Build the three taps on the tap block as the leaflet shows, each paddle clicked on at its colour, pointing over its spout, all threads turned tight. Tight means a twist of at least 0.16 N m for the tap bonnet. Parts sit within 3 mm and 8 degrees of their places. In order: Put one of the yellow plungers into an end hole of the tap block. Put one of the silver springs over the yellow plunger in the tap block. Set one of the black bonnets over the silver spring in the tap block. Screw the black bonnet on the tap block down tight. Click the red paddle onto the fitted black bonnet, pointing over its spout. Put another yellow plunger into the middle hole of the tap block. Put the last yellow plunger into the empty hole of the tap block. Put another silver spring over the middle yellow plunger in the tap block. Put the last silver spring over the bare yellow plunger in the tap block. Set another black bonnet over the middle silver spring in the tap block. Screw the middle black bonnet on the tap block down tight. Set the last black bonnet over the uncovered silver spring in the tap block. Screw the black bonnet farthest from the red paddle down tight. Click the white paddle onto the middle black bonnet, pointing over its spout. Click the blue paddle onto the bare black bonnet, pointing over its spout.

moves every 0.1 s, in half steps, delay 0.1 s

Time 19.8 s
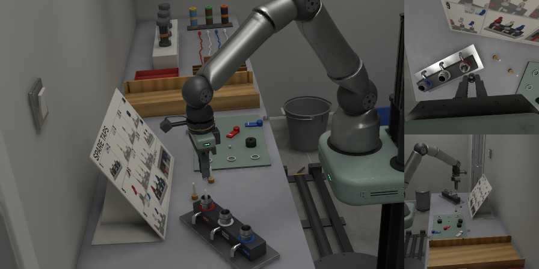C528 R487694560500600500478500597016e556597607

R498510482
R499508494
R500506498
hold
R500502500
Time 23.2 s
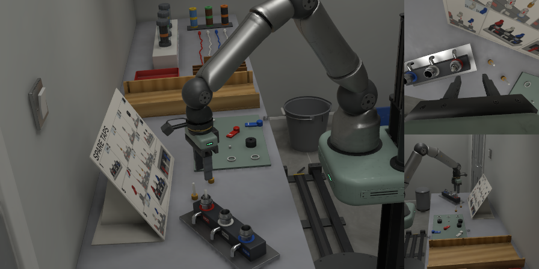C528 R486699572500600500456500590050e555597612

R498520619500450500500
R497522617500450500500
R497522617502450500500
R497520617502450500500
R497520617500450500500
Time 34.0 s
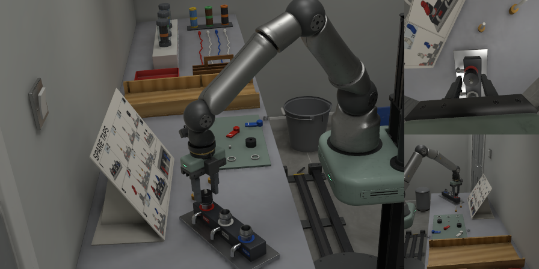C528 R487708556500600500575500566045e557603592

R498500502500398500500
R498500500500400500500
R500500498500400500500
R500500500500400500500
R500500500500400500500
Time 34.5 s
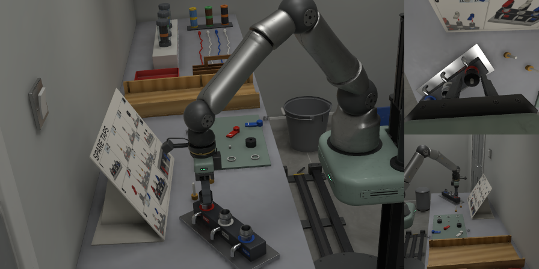C528 R487708556500600500486500599045e553603598

R500500500500398500500
R500500500500398500500
R500500500500400500500
R500500500500400500500
R500502500500400500500
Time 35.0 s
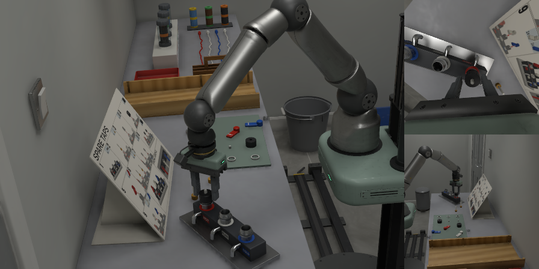C528 R487708556500600500410500544045e548603605

R500502502500400500500
R500500500500398500500
R500498500500398500500
R500500500500400500500
R500502500500400500500
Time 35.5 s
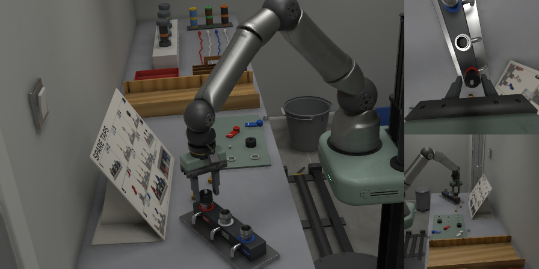C528 R487708556500600500413500450045e544605611

R500500500500400500500
R500500500500398500500
R500500500500400500500
R500500500500412500500
R502500500500428500500
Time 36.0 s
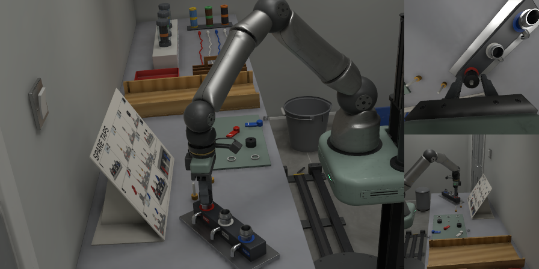C528 R487708556500600500492500400045e538608618

R500502500500458500500
R500500500
hold
R500500500500502500483
hold
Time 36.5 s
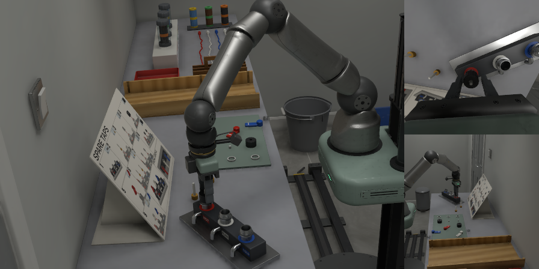C528 R488708556500600500527500404045e537609620

hold
hold
hold
R500500498498500498491
hold
hold
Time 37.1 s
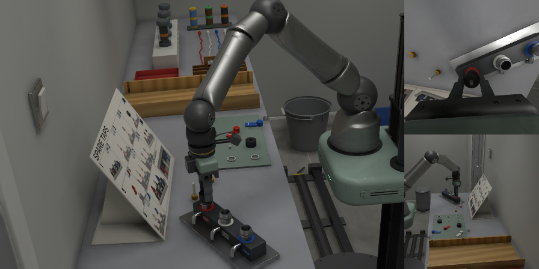C528 R487708557500600500526500404035e537609621

R500500498500542500500
R500500498500586500500
R500500498498602500500
R500500498500602500500
R500500500500602500500
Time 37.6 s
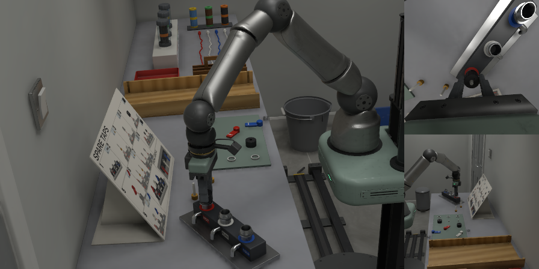C528 R487708556500600500465500406035e539607617

R500500500500602500500
R500500500500602500500
R502500502500596500500
R502500502500572500500
R502500502500548500500
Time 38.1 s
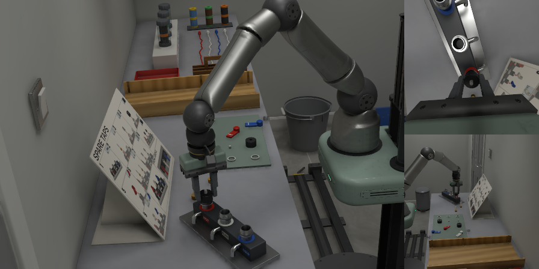C528 R487708556500600500404500472035e544605610

R502500502500536500500
R503500504500532500500
R505500503500532500500
R505500503502534500500
R505500503502534500500
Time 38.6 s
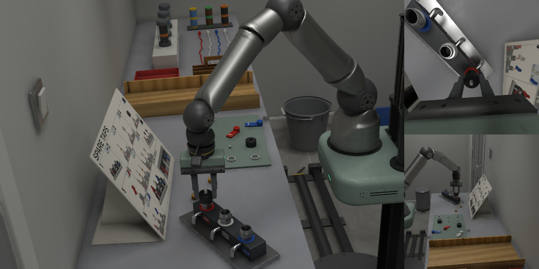C528 R487708556500600499400500508035e546604608

R505500503502532500500
R505500503502532500500
R505500503500534500500
R505500503500534500500
R507500503502538500500
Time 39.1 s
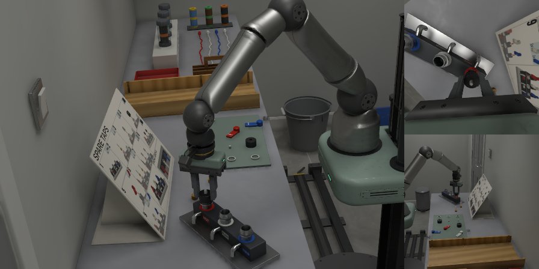C528 R487708556500600499408500540035e548604605

R507500503502562498500
R507500503502586498500
R507500503502598498500
R506500501502602498500
R508500500502602498500
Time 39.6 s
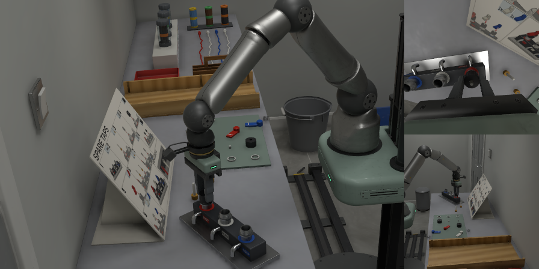C528 R486709556499600500459500591035e551603601

R508500500500602498500
R508500498500602498500
R508500498500596498500
R508500498500570498500
R507500496500546498500
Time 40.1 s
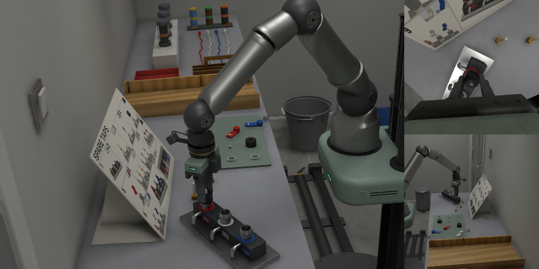C528 R487709557499600500549500587035e555603595

R507500496500536498500
R505500497500532498500
R505500497500532498500
R505500497500538498500
R505500497498562498500
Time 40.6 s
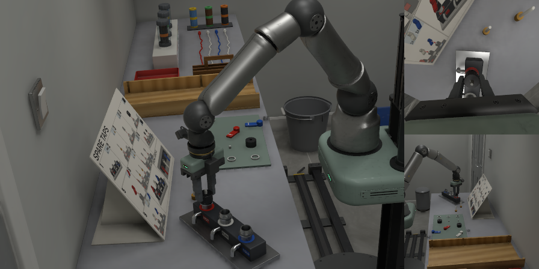C528 R487709557499600500577500564035e556603592

R505500497498584498500
R505500497500578498500
R505500495500558498511
R505500495500532498500
hold
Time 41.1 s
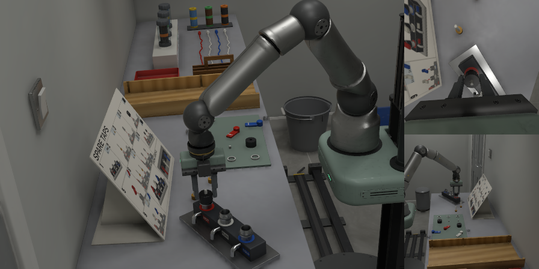C528 R487709556500600500600500506046e559604588

hold
hold
hold
R500500500500492500500
R500500500500456500500
R500500500500418500500
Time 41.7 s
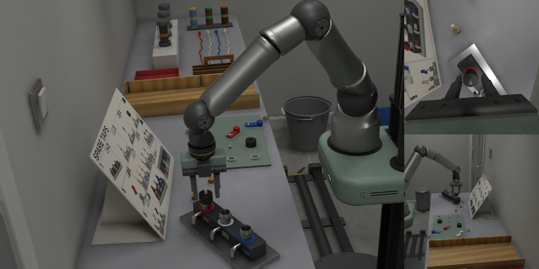C528 R487709556501600500600499507046e559604587

R498500502498402500500
R500500502498398500500
R500500500500398500500
R500500498500398500500
R500500500500398500500
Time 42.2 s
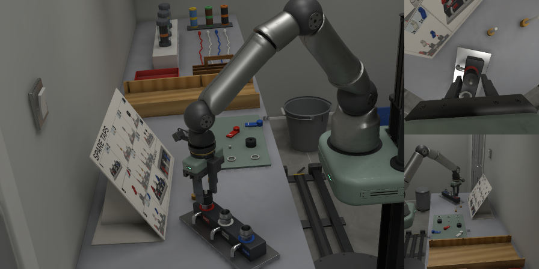C528 R488709556500600500556500583046e555603594

R500500502500398500500
R500500500500400500500
R500500500500400500500
R500500500500398500500e489500517
R500500500500398500500
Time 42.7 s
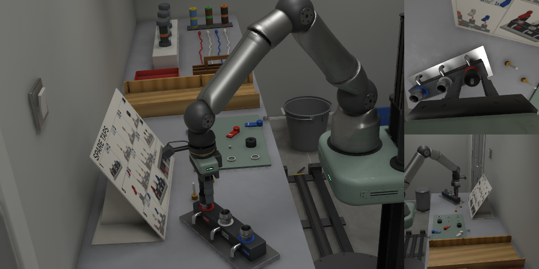C528 R488709556500600500463500593046e551603600

R500500500500400500500
R500500500500400500500
R500500500500398500500
R500500500500398500500
R500500500500398500500
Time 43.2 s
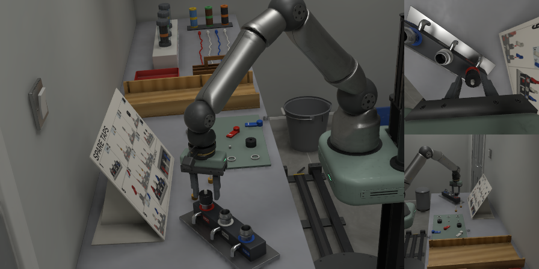C528 R487709556500600500402500520046e547604606

R500500500500400500500
R500500500500400500500
R500500500500398500500
R500500500500398500500
R500500500500400500500
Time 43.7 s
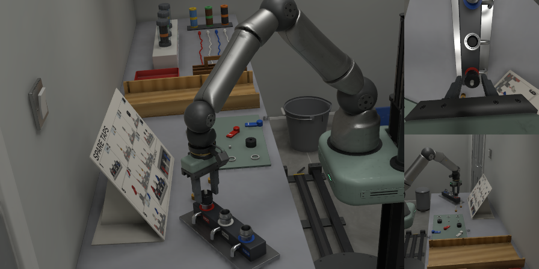C528 R487709556500600500429500430046e542605613

R500500500500398498500
R500502500500400498500
R500500500498412500500
R502500500498428500500
R500500500500458500500
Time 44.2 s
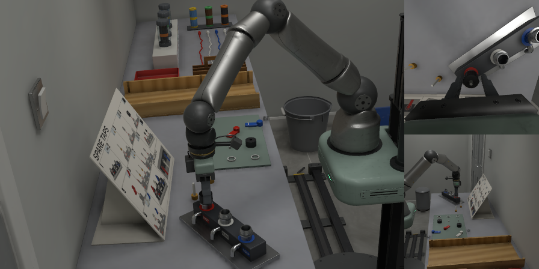C528 R487709556500600500515500401046e537609620

hold
hold
R500500500500500500482
hold
hold
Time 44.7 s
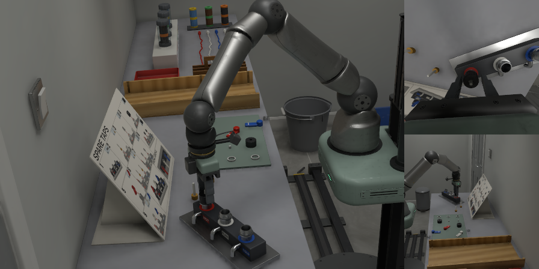C528 R487709556500600500533500406044e536610621

hold
hold
hold
R502500498500544500490
R502500498500590500500
R502500498500604500500
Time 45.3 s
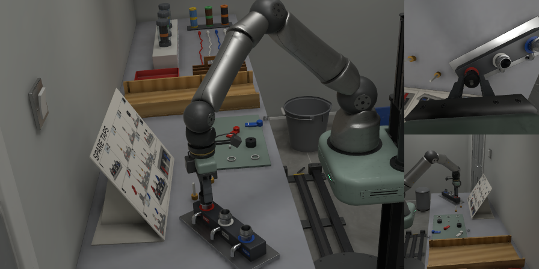C528 R487709556500600500510500401035e537609620

R502500498500602500500
R502500500500602500500
R502500500500604500500
R502500500500604500500
R502500500500604500500
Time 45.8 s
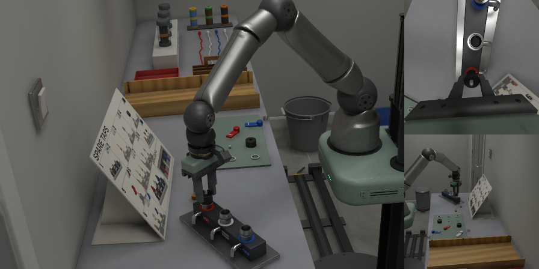C528 R487709556500600500422500437035e542606613

R502500502500604500500
R502500502500604500500
R504500501502604500500
R504500501502602500500
R504500501500602500500
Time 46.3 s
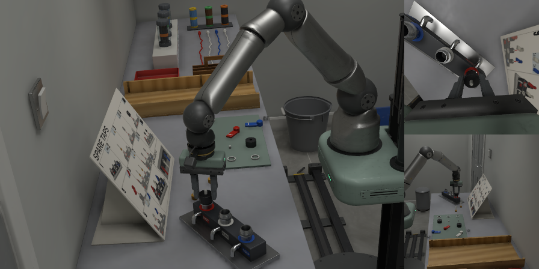C528 R487709556500600500405500532035e547604606

R506500501500604500500
R506500501500604498500
R506500501502604498500
R506500501502604498500
R508500500500602498500
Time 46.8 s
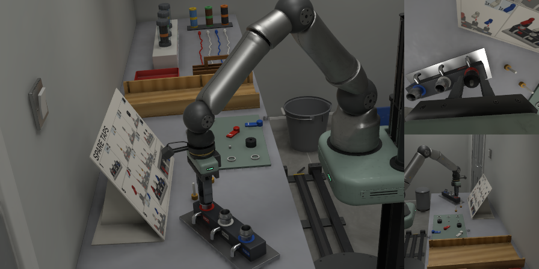C528 R487709556499600500475500597035e551603600

R508500498500602498500
R508500498500604498500
R508500498500604498500
R507500496500602498500
R507500496500604498500
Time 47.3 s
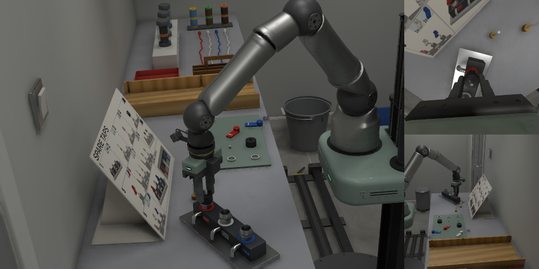C528 R487709557499600500568500573035e555603593

R507500496498600498500
R505500497498582498500
R505500495500560498510
R505500495500532500500
hold
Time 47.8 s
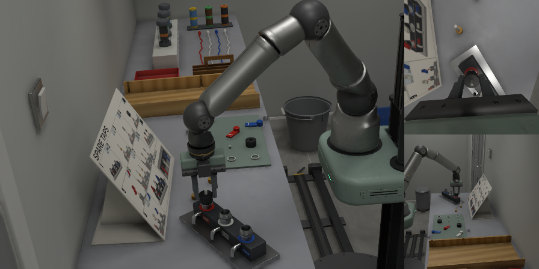C528 R487709557500600501600500507035e559604587

hold
hold
hold
R500500500500492500500
R498500502500456498500
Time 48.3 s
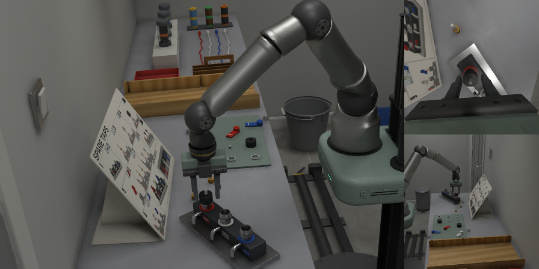C528 R488709556500600500600500506045e559604587

R500500500500418498500
R500500502500402500500
R500500500498398500500
R498500500498398500500
R500500500500398500500
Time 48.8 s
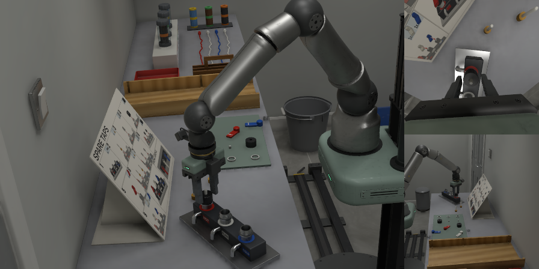C528 R487709556500600500564500577045e556603592

R502500500500398500500
R500500500500400500500
R498500500500400500500
R500500500500398500500
R500500500500398500500
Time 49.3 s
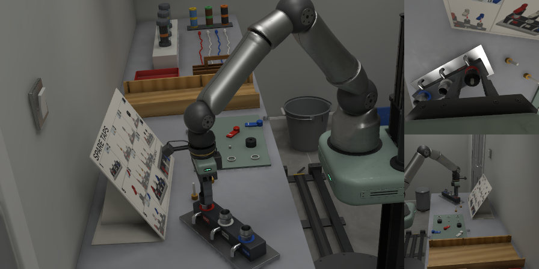C528 R487709556500600500472500596045e552603599

R500500500500398500500
R500500500500398500500e489502517
R500500500500400500500
R500502500500400500500
R498502502500398500500
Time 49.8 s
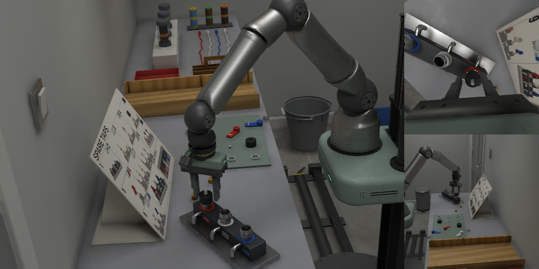C528 R488709556500600500404500530045e548604605

R500500500500398500500
R500498500500400500500
R500500500500398500500
R500500500500398500500
R500500500500400500500
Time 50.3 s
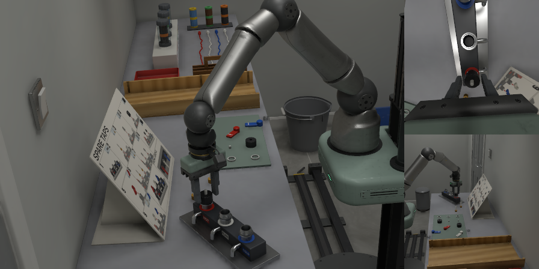C528 R487709556500600500423500437045e543605611

R500500500500400500500
R500500500500398498500
R500500500500400498500
R500500500498412500500
R502502500498428500500
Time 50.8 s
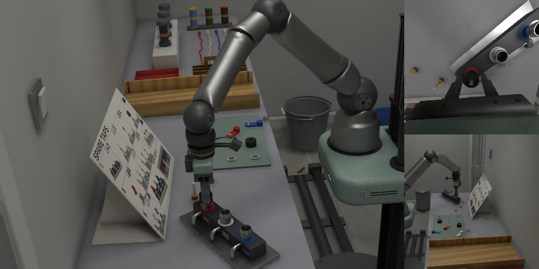C528 R487709556500600500508500400045e538608618

R500500500500458500500
R500500500500486500500
hold
R500500500500502500460
R500500500500502500460
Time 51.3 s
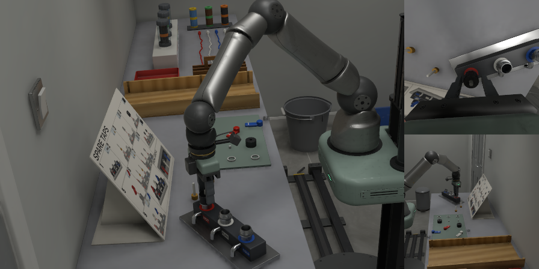C528 R487709556500600500534500406045e536610621

R500500498500500500465
hold
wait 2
R502500498500546500500
R502500498500592500500
R502500498500606500500
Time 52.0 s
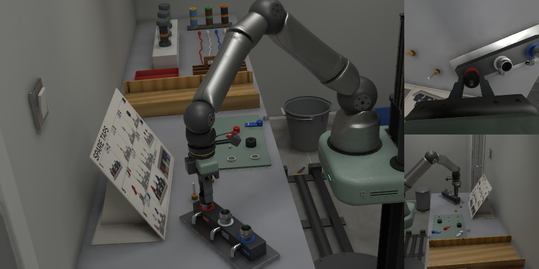C528 R487709556500600500520500402034e537609620

R500500498500606500500
R500500500500606500500
R500500500500606500500
R502500500500608500500
R502500502500608500500
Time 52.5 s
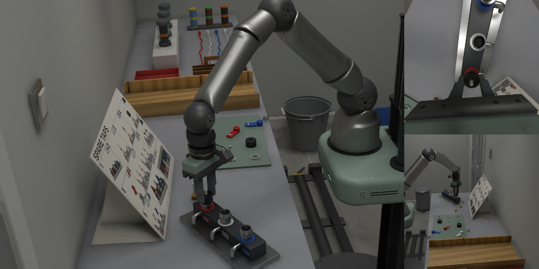C528 R487709556500600500427500432034e542606613

R502500502500606500500
R502500502500606498500
R504500501500606498500
R504500501502606500500
R504500501502608498500
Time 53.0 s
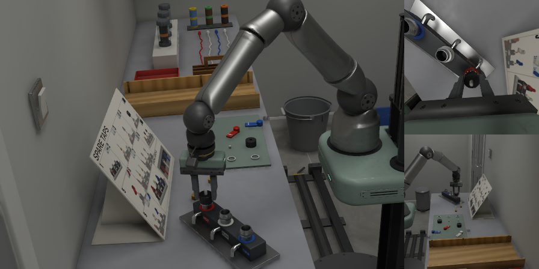C528 R487709556500600500404500528034e547604606

R506500501500606498500
R506500501500606498500
R506500501500606498500
R508500500500606498500
R508500500500606498500
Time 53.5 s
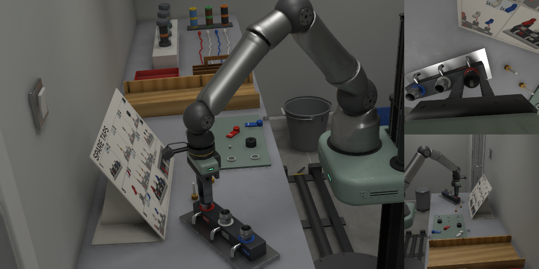C528 R486709556499600500474500597034e551603599

R508500498500606498500
R508500498500606498500
R507500496500606498500
R507500496500602498500
R507500496498582498500
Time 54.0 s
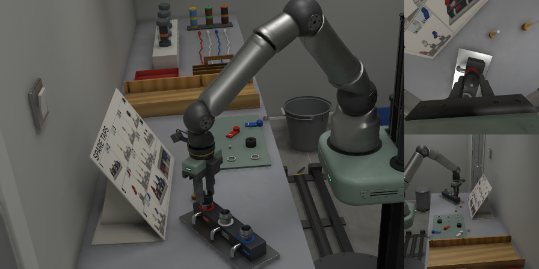C528 R487709557499600500569500572034e556604592

R505500497498560498500
R505500495500552498500
R504500497500548498500
R504500499500538500500
R502500502500526500500
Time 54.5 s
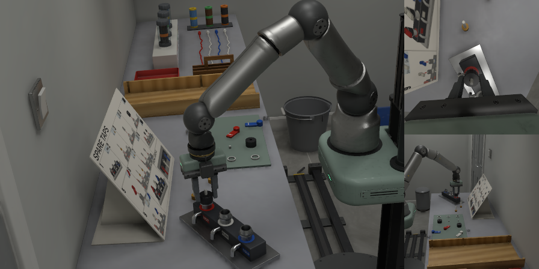C528 R487709556500600500598500521036e558604588

R503500504500520500500
R503500504500518498500
R505500503502518498500
R505500503502516500500
hold
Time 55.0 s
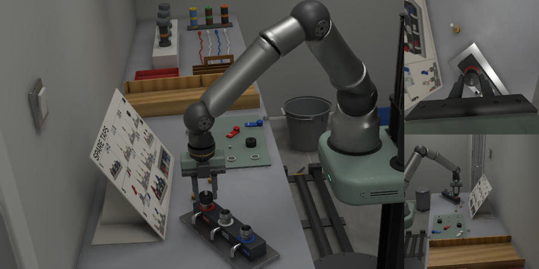C528 R487709556500600499600500501035e559605587

R505500503500504498500
hold
R505500503502500498500
hold
R505500503502502498500
R505500503502514498500
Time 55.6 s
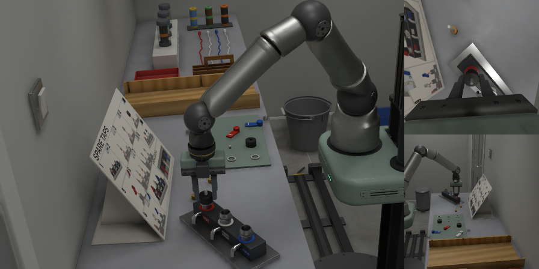C528 R487709556499600499600501497035e559605586

R505500503502526498500
R504500501502520498500
hold
hold
R500500500500500500500
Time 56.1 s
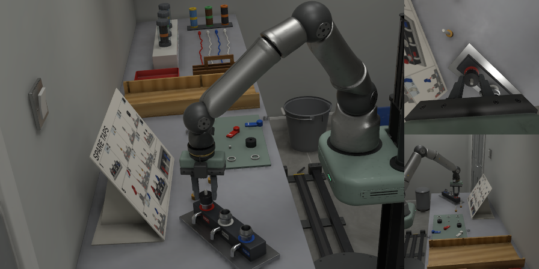C528 R487709556500600500599500485034e560605585

hold
hold
hold
R500500500500500500512
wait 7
R500500502500502500500
R500500502500504500500
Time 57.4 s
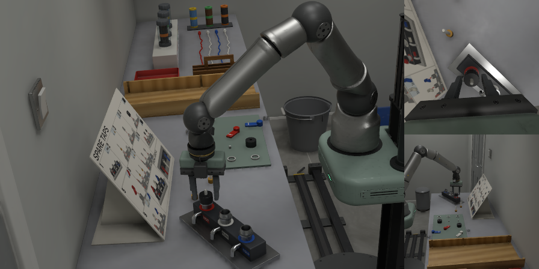C528 R487709556500600500599500485046e560605585

hold
hold
R502482502
R506466509500496500490
R510468537500478500500
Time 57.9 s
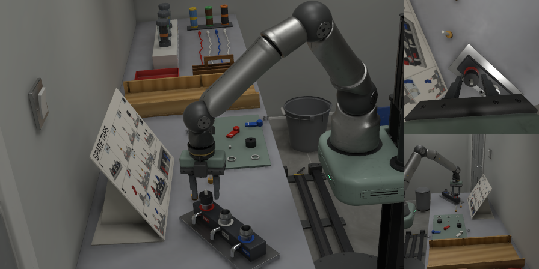C528 R487708556500600500599500483046e560604586

R514480569500458500500
R520494596500440500500
R525506613500428500500
R525512621500424500500
R525512623502424500500
